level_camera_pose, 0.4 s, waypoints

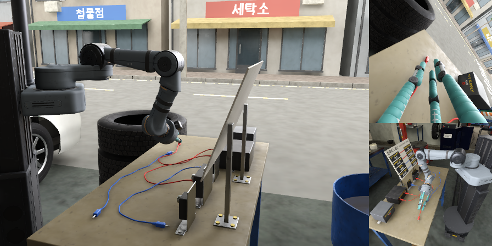R -36 408 1432, 26 41 87, 12 -91 40, 28. Base. Camera 461, 0 23 97, 100 -1 0
R491602608526541587512409540028 B500500500

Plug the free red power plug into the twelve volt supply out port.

R494606621512542590506409542028
